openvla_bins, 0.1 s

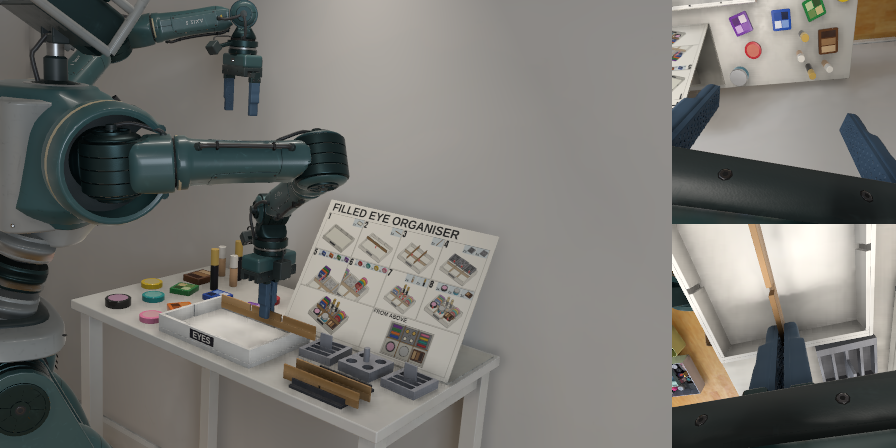R -138 174 1506, -7 97 22, 62 -13 78, 3. L -220 -268 1742, -7 97 23, -56 -23 80, 110. Base. Camera 604, 7 -97 -23

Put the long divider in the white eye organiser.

115 126 139 128 128 128 1 128 128 128 128 128 128 255 128 128 128
